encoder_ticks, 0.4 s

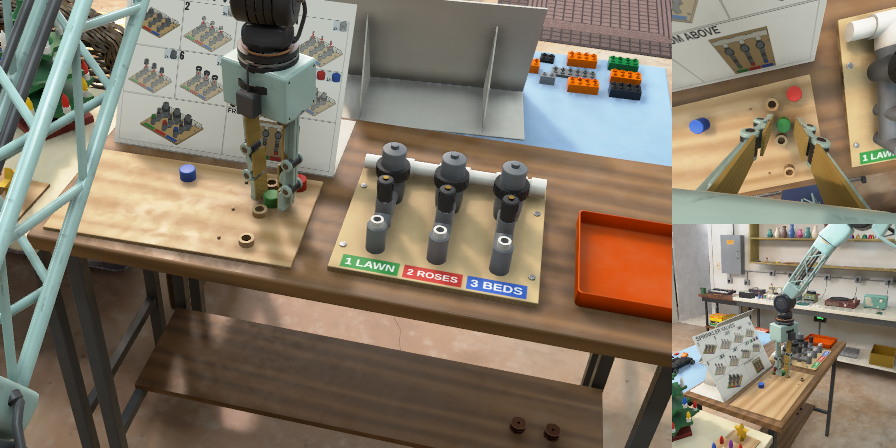R joints 23 55 91 0 34 22, 814 -339 837, -1 0 -100, -71 -70 0, 41. Torso joints 177. Base. Camera -273 -190 1662, 75 -18 -63, -21 -98 3
2313,2673,3088,2046,2434,2299,41,177,0,0,2048

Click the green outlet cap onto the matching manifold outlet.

2313,2673,3089,2046,2433,2299,18,177,0,0,2048
